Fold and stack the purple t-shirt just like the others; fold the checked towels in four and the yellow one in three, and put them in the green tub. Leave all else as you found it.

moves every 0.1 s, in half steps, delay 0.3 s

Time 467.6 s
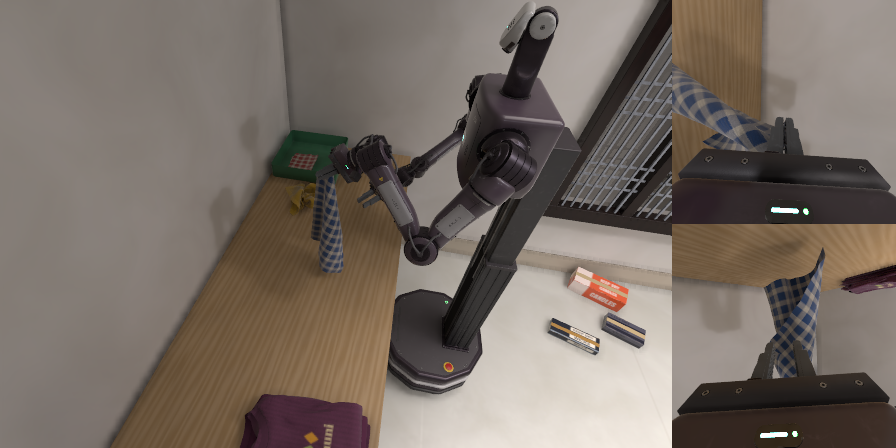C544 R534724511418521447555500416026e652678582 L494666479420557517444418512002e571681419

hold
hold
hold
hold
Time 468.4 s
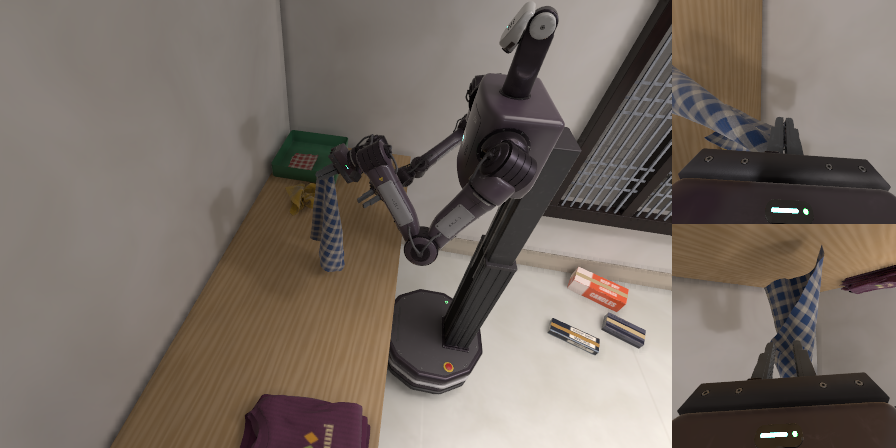C544 R534724511418521447555500416026e652678582 L494666479420557517444418512002e571681419

hold
hold
hold
hold
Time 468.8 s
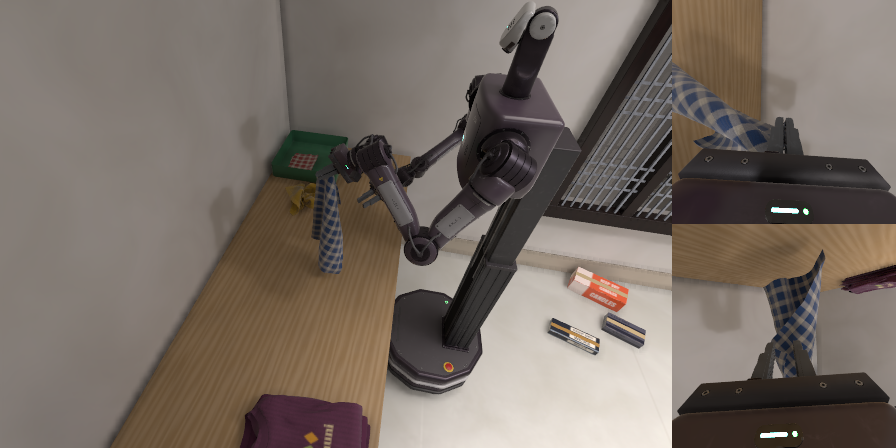C544 R534724511418521447555500416026e652678582 L494666479420557517444418512002e571681419

hold
hold
hold
hold
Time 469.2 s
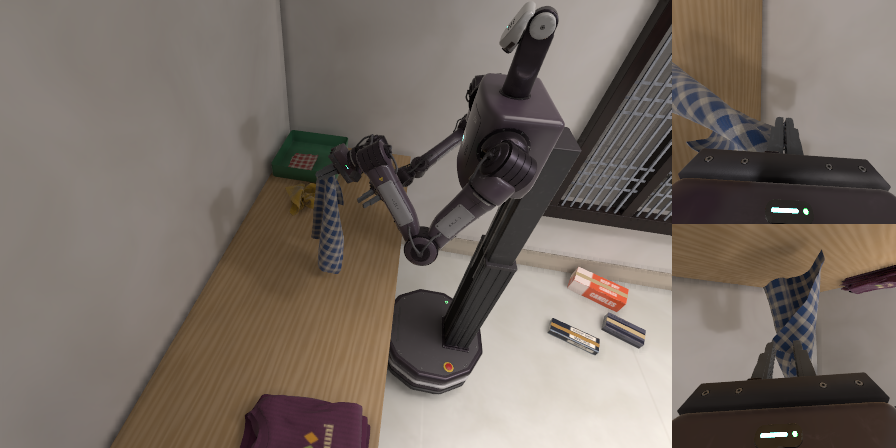C544 R534724511418521447555500416026e652678582 L494666479420557517444418512002e571681419

hold
hold
hold
hold
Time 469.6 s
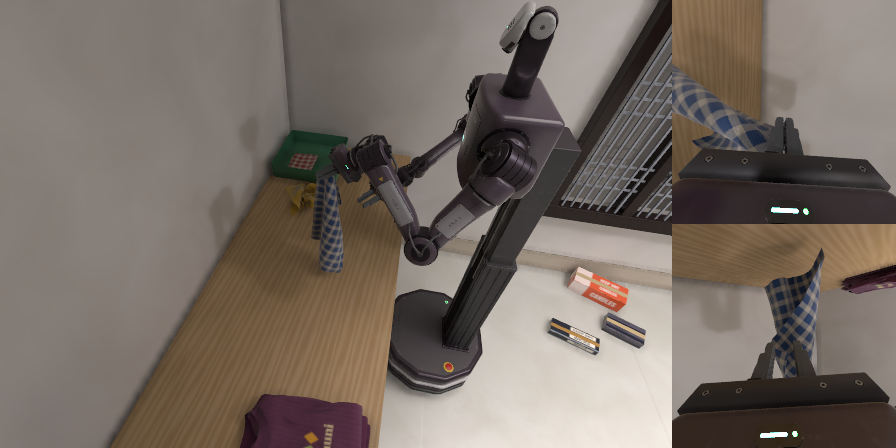C544 R534724511418521447555500416026e652678582 L494666479420557517444418512002e571681419

hold
hold
hold
hold
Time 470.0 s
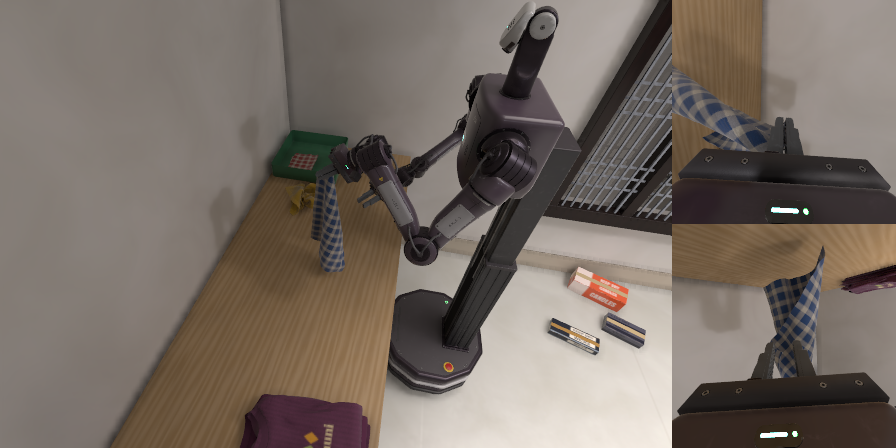C544 R534724511418521447555500416026e652678582 L494666479420557517444418512002e571681419

hold
hold
hold
hold
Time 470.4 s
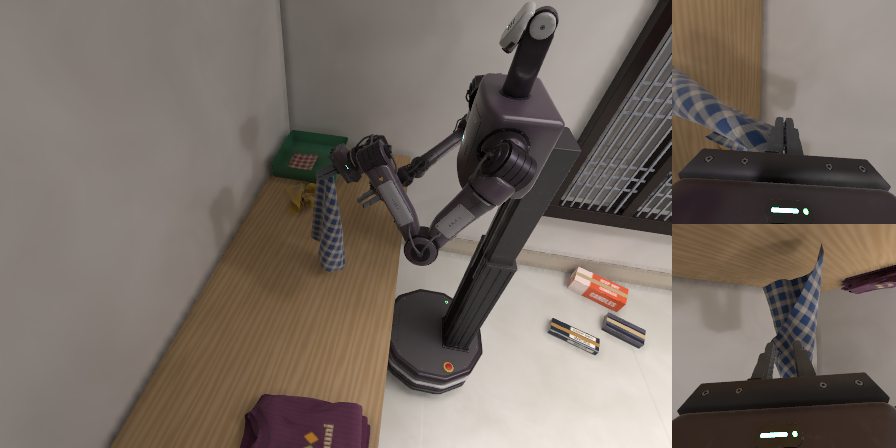C544 R534724511418521447555500416026e652678582 L494666479420557517444418512002e571681419

hold
hold
hold
hold
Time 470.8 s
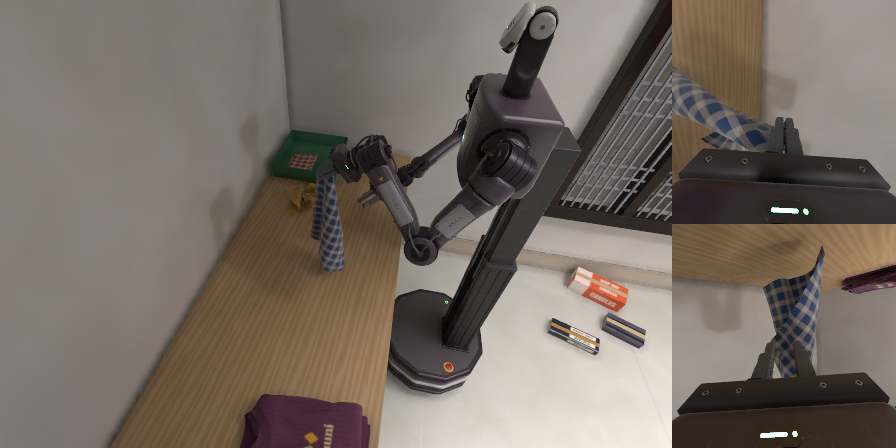C544 R534724511418521447555500416026e652678582 L494666479420557517444418512002e571681419

hold
hold
hold
hold
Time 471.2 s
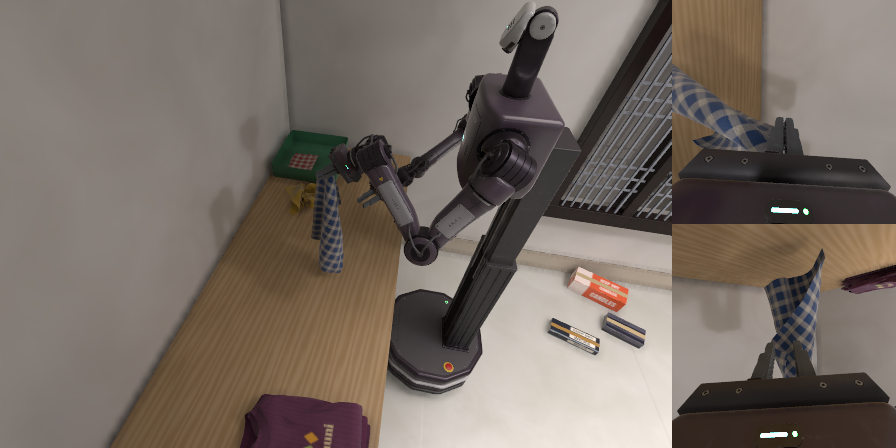C544 R534724511418521447555500416026e652678582 L494666479420557517444418512002e571681419

hold
hold
R499492494500504500500
R498484486500508500500
R496474476500514500500
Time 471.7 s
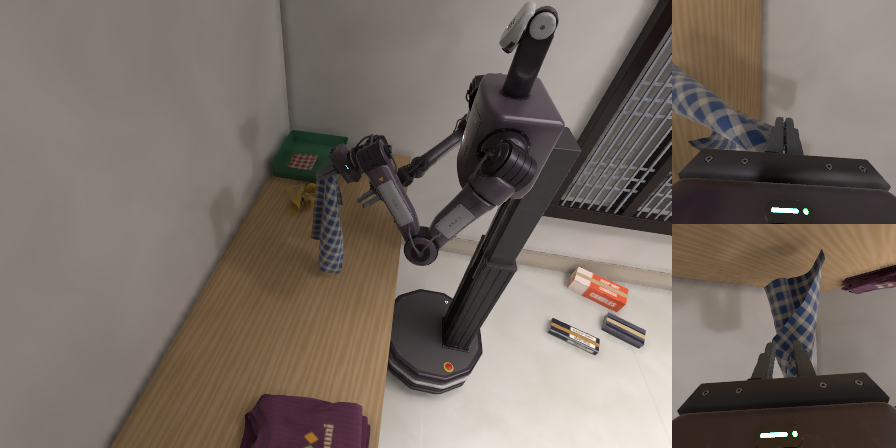C544 R534724511418521447555500416026e652678582 L494666479420557517444418512002e571681419

R493464468500522500500
R490458461500528500500
R488456462500530500500
R489460464500532500500
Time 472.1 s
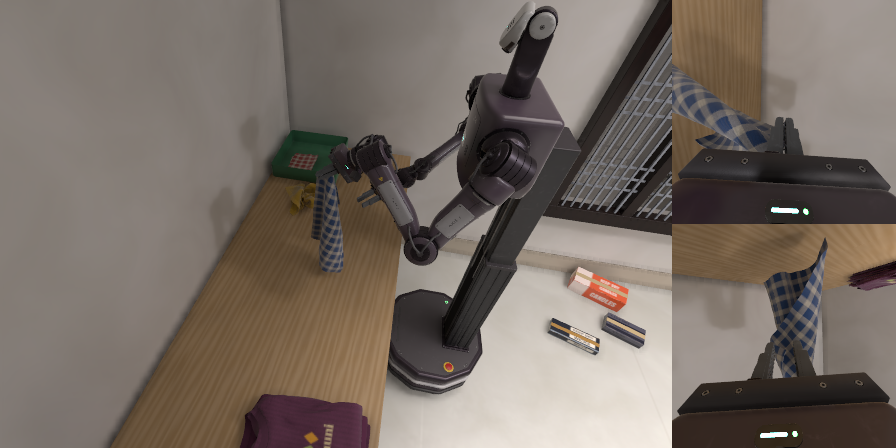C544 R533719507413521456545500411026e654681577 L494667479420557517444418512002e571681419

R489466470501534502500
R490472476500532500500
R491478480500532500500
R494484485500532500500
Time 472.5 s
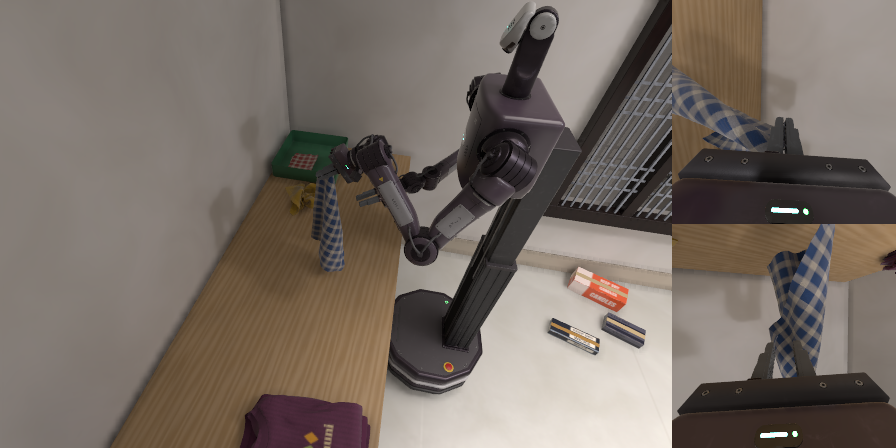C544 R530710499405521478522500402026e657688559 L494666479420557517444418512002e571681419

R494490492500530500500
R488496497500522500500
R478500501500512500500
R467504504
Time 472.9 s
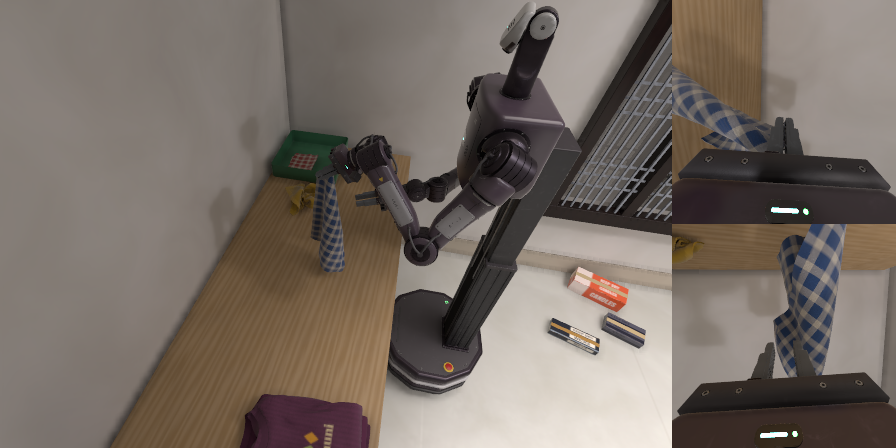C544 R527707496402521501499500400026e656692539 L494666478420557517444418512002e571681419

R461508506
R464508507
R467506504
R471506504
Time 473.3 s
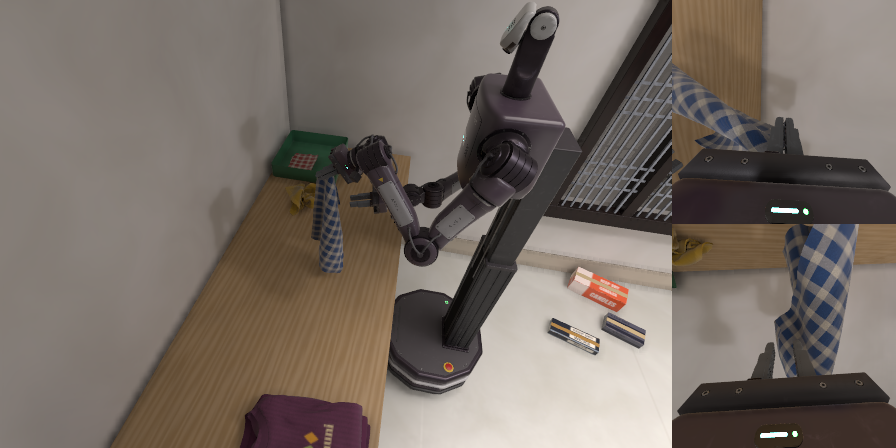C544 R520708496402521507493500400026e650693534 L494667478420557517444418512002e571681419

R475504502
R478504501 L504496500
R482502503
R488502503
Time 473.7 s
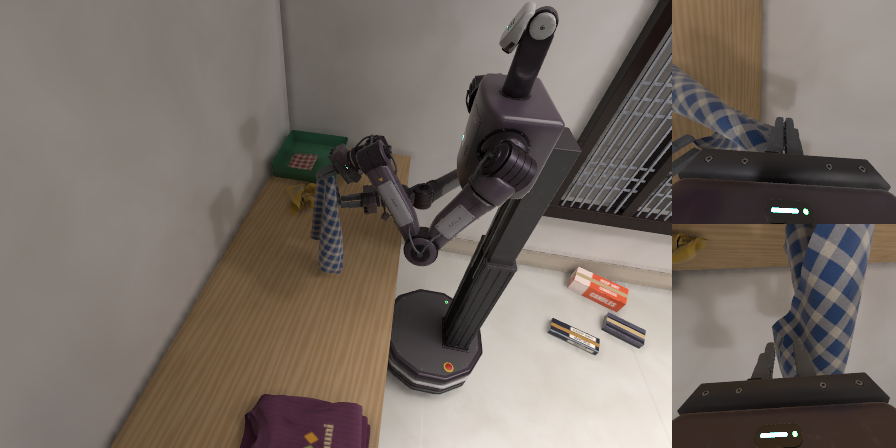C544 R513710496402521507493500400026e644694532 L494667478420557517444418512002e571681419

R494500502
hold
hold
hold
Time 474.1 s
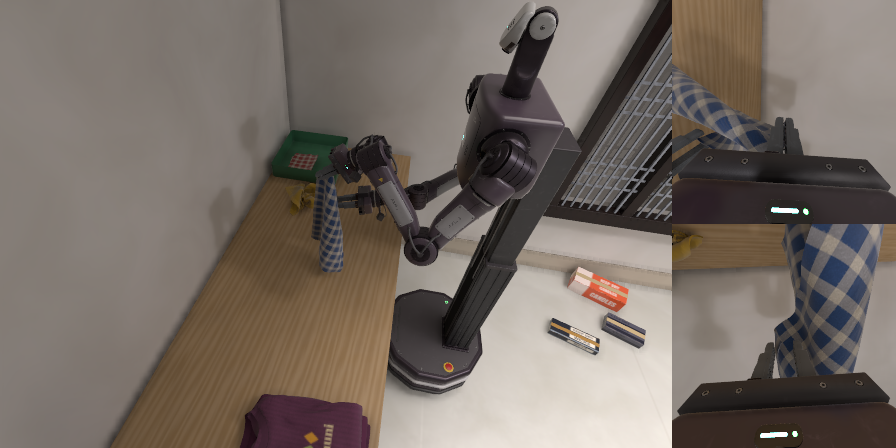C544 R509710497402521507493500400026e642694531 L494666478420557517444418512002e571682419

hold
hold
hold
R503498503
hold
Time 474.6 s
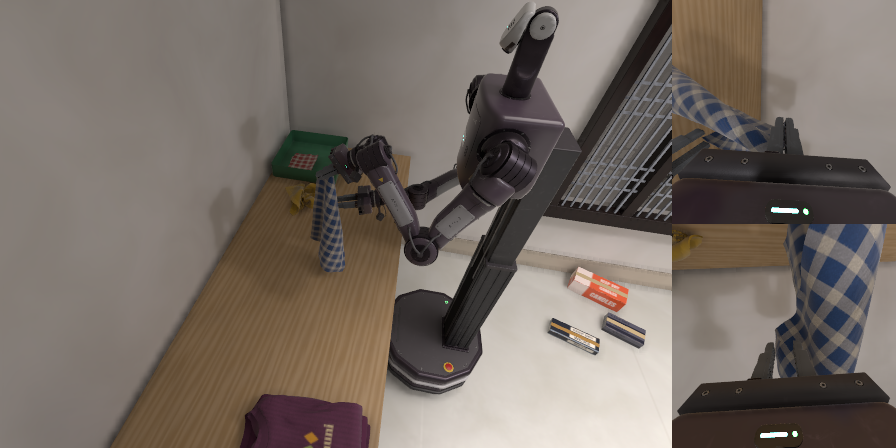C544 R509710497402521506493500400026e642694532 L494666478420557517444418512002e571682419

hold
hold
hold
hold
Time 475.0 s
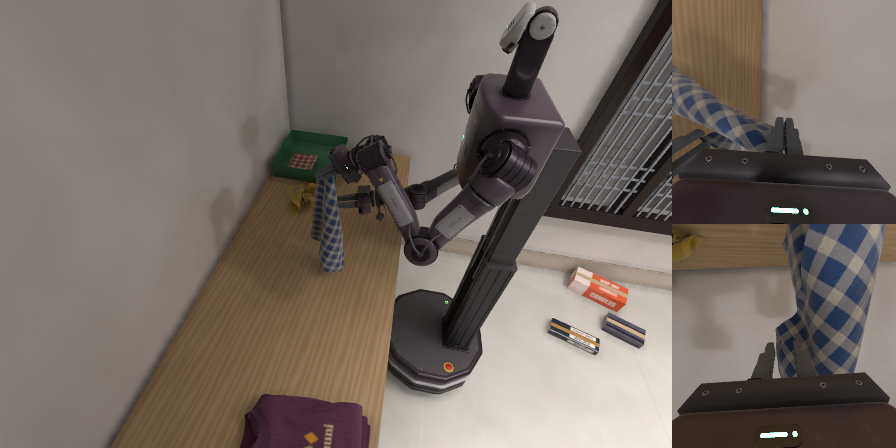C544 R510710497402521506493500400026e642694532 L494666478420557517444418512002e571682419

hold
hold
hold
hold
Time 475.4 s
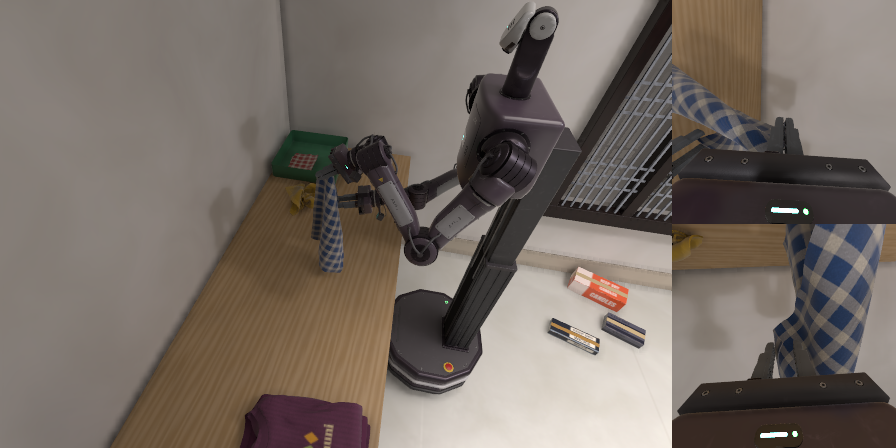C544 R510710497402521506493500400026e642694532 L494666478420557517444418512002e571682419

hold
R494500502500500500496
R487502506500500500483
R487502506
R492500506
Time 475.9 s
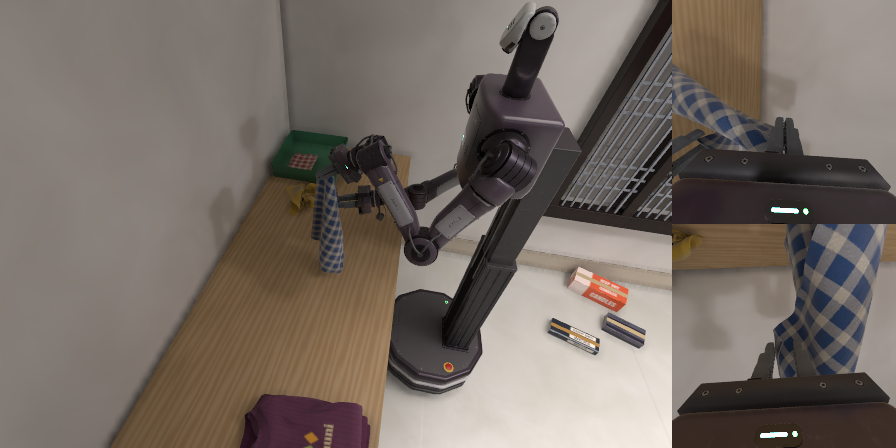C544 R509710497402521506493500400026e641694532 L494666478420557517444418512002e571682419

R497498503
R501500502
R503500501501500502495
R503498501
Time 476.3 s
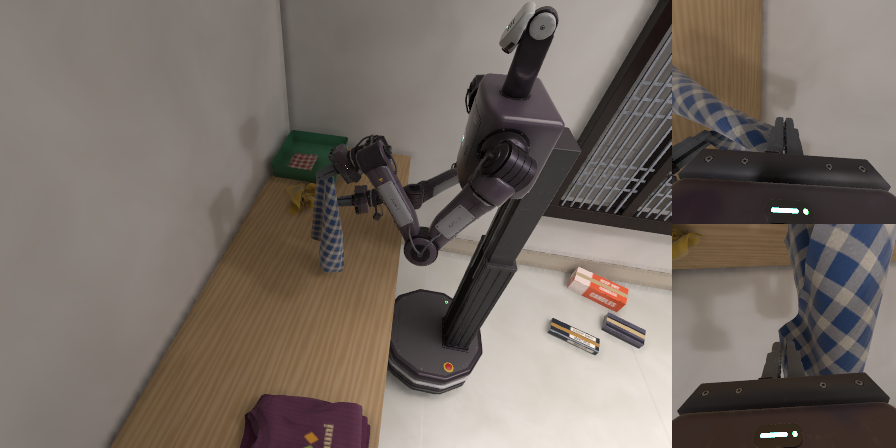C544 R506711498402521506493500400008e639694532 L494667478420557517444418512002e571682419

hold
hold
hold
hold
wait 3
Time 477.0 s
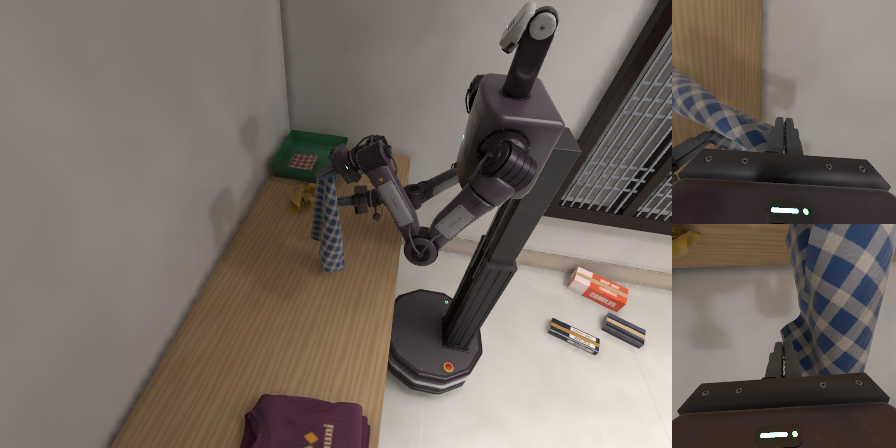C544 R506711498402521507493500400002e639694532 L494666478420557517444418512002e571682419

hold
R508496503501498497500 L504498500
R514494507505496496500 L506500498
R522488510511494495500 L507500495497500499500
R528484514518490490500 L508502492497500497500e527520538
R535480520521488489500 L511504491496498495500e533524540
R537478521523486488500 L513504490496498495500e530516533
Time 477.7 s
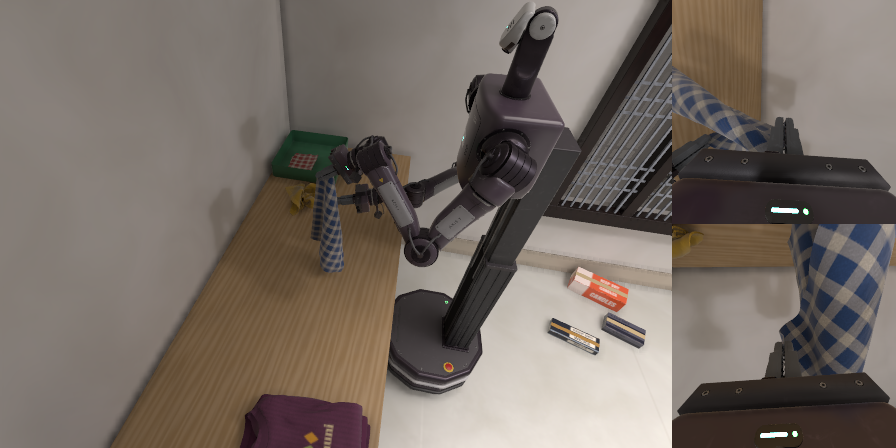C544 R509710499403523505496505400002e641694534 L494667477420558516444418512002e572682420

R537478521524486485500 L512506488494498496500e525512526
R532476519526486484500 L512508486494498496500e521512524
R528476519525486487500 L513506484496498495500e523510523
R521476519525486487500 L513504486496498495500e521506519
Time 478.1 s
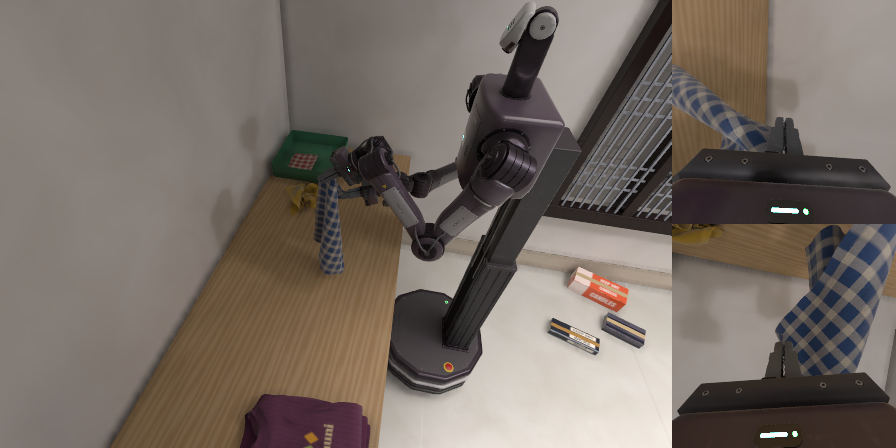C544 R516705503406533500508522403002e646694543 L496669475422561514440421514002e580687429

R519476520525486487500 L516506487494496496500e520506515
R518474521524486485500 L518506486494496496500e518506512
R515474520524486485500 L518504486496498495500e523506512
R514472518525486487500 L520504485495498493500e522506510
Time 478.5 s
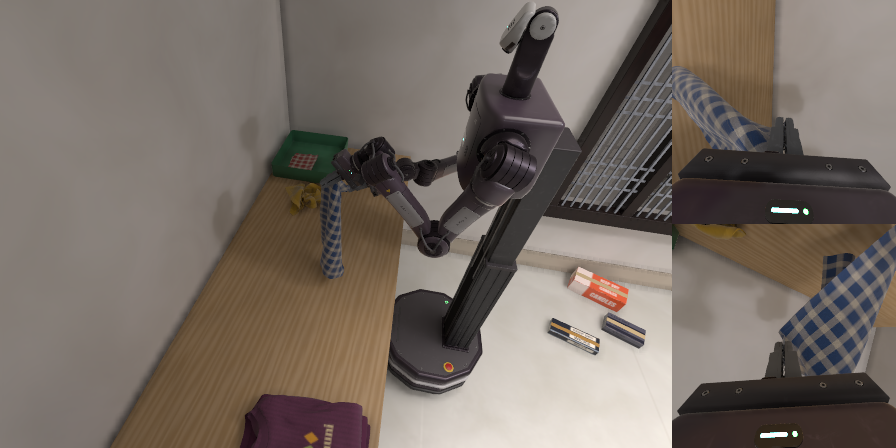C544 R521700507410543497522539410002e647693550 L499670472424565510437424516002e586689434

R513472516527486486500 L521506484495498493500
R513472516526486484500e454498524 L521504484494498496500
R512472517524486485500e443494534 L522506486494498496500e517506499
R512472517524486485500e427488543 L525506487496498495500e519506498
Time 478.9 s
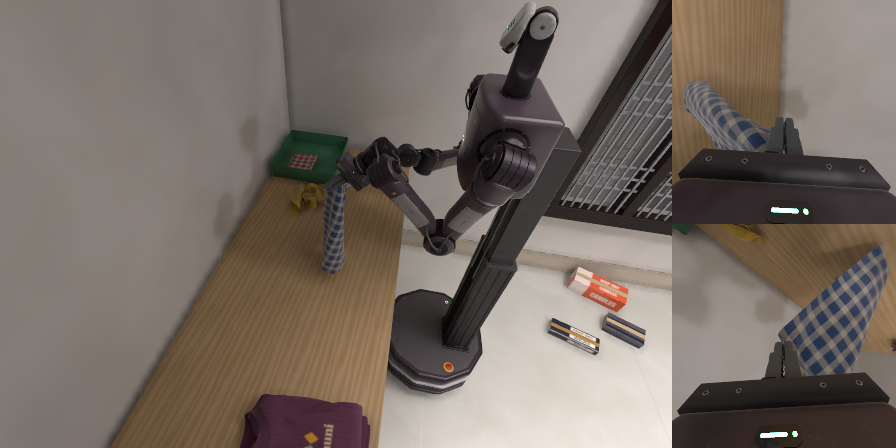C544 R524694512415553496536552423002e642693555 L502672469427568506433428518002e591691437

R512472512524486485500e401472563 L526506489496498495500e520506500
R513472510525484487500e382442590 L526504489496498495500e517504499
R514474513527484486500e392422597 L525504492496498495500e516502502
R516476517526486484500 L526504495493498494500
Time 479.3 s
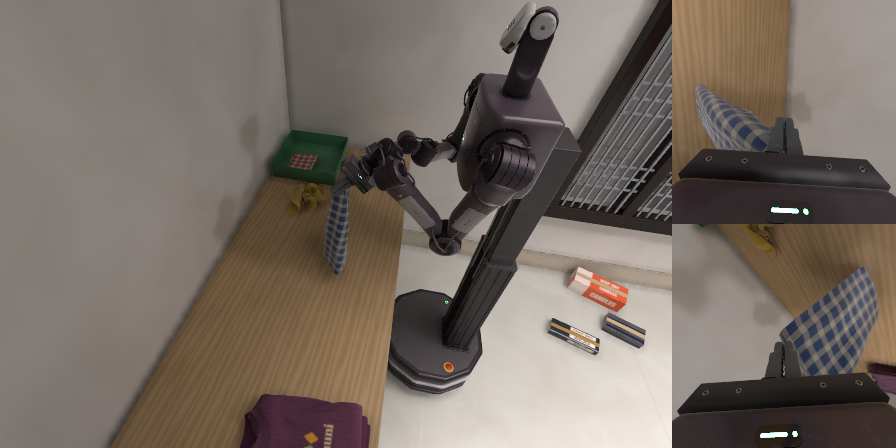C544 R527688515422563498550560438002e625689566 L507673466429571502431430519002e596692437

R519474514524486485500 L530504494493498494500
R519474509524486485500 L532504493496498495500
R518474507526486484500 L531504491496498495500
R517476508524486485500 L531504491496498495500
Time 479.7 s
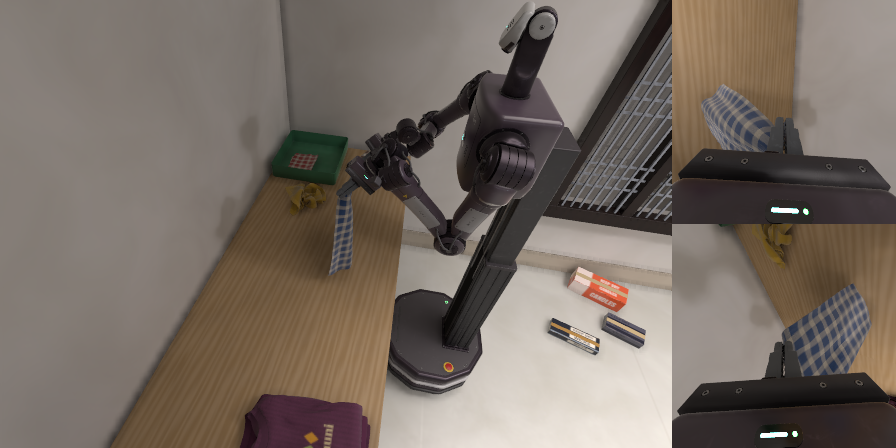C544 R529683519429571503563564457002e607673583 L513675464432574498428434521002e600693438

R514478507523488488500 L527504493496500495500
R513482505519490489500 L524504496496500495500
R511488504514492492500e485490500 L518502497
R507492501507494495500e488494498 L512500497499498498500
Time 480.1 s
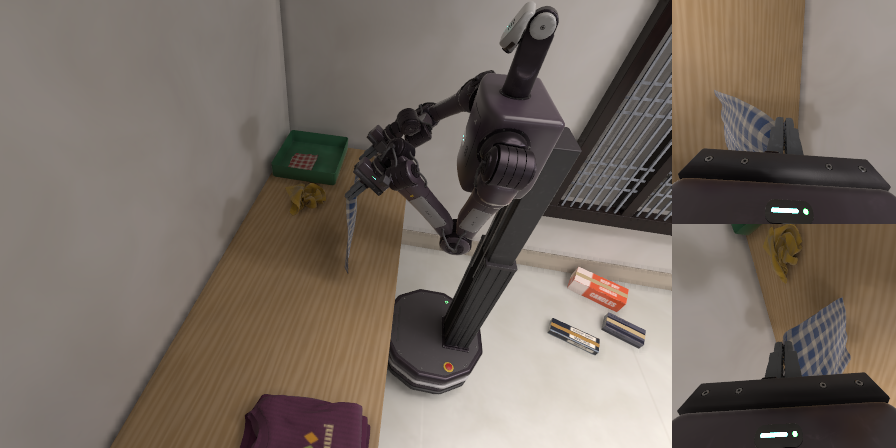C544 R533678521437577510574563476002e601667585 L519676463435576495425437523002e605693439

R504496500504498498500e495498498
L504500498
hold
hold
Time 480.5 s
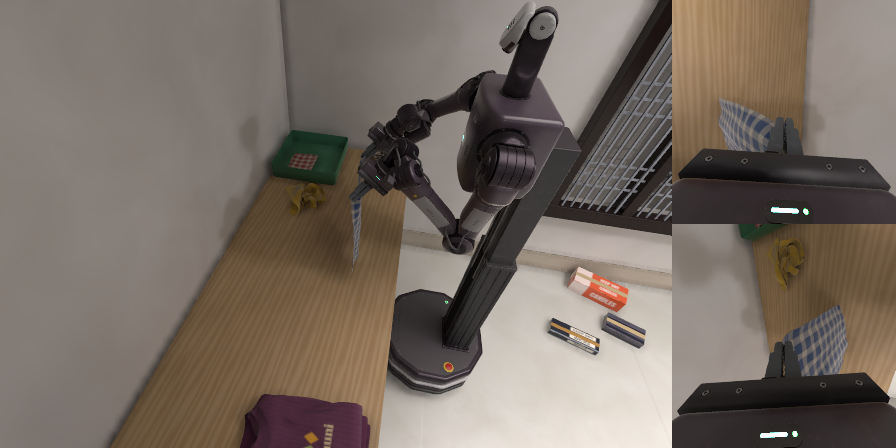C544 R534677522440579513577561484002e599665586 L521676463436577494424439523002e607694440

hold
hold
R503498497 L502500499
hold
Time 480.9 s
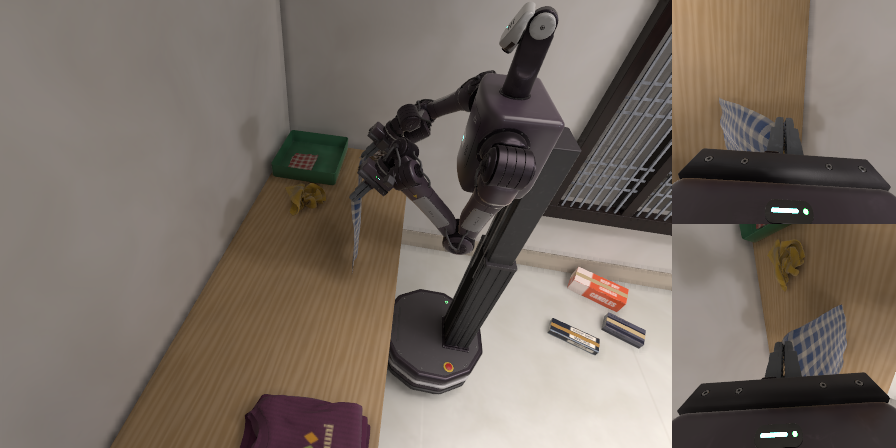C544 R534677522440579513577562484002e599665586 L521676463436577494424439523002e607694440

hold
R501498497
hold
hold
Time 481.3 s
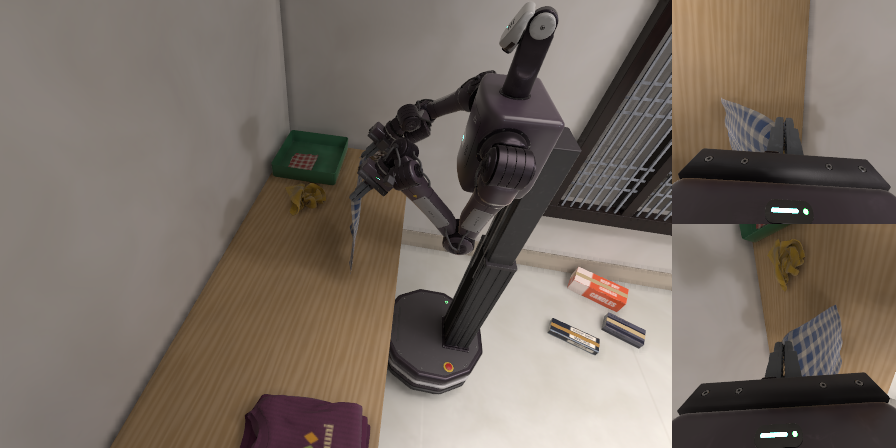C544 R534676522440579513577562484002e599665586 L521676463436577494424439523002e607694439

hold
hold
hold
hold
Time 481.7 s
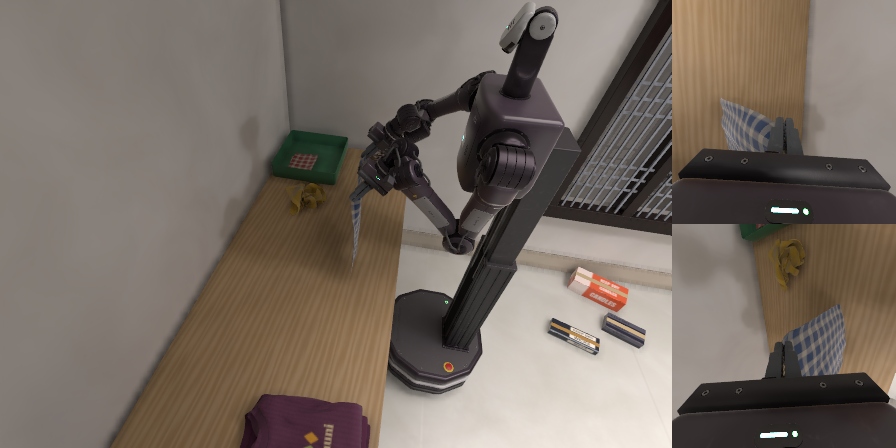C544 R534676522440579513577562484002e599665585 L521676463436577494424439523002e607694439

hold
hold
hold
hold
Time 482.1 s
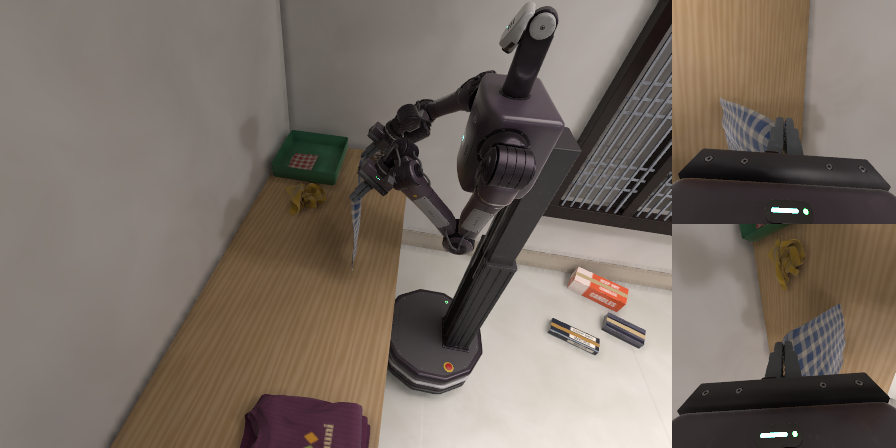C544 R534676522440579513577562484002e599665585 L521676463436577494424439523002e607694439

hold
Le494502485
Le488504457
Le483504440
Le481500436
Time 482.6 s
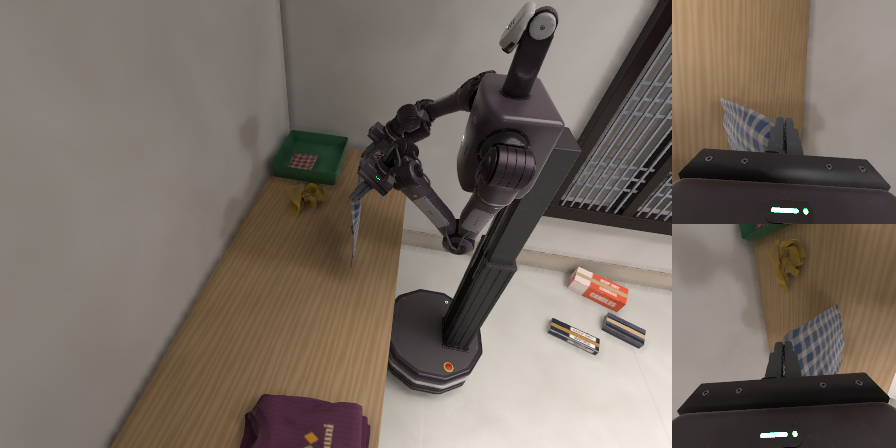C544 R534676522440579513577562484002e599665585 L521676463436577494424439523002e606694438

Le479498437
Le478494440
Le477492442
R504500500 L504500498e481492451
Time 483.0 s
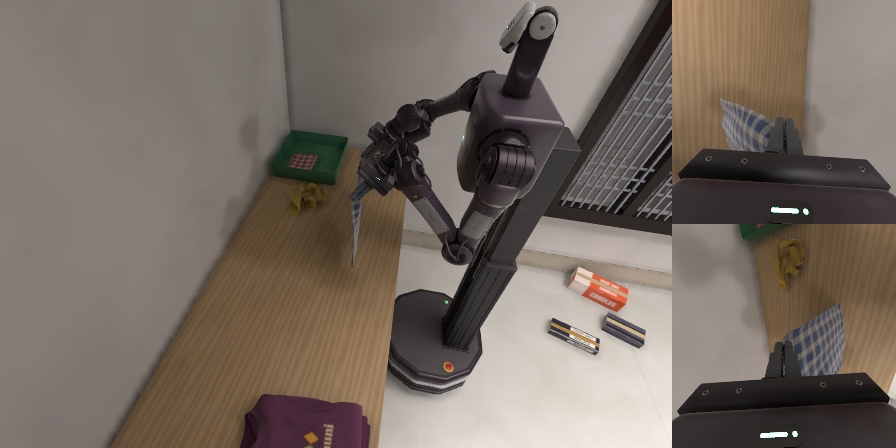C544 R534676522440579513577562484002e599665585 L521676463436577494424439523002e602694424

R508502499 L507504497
R513506499 L511508495
R516512502 L515512494
R518520501499500498500 L516518491
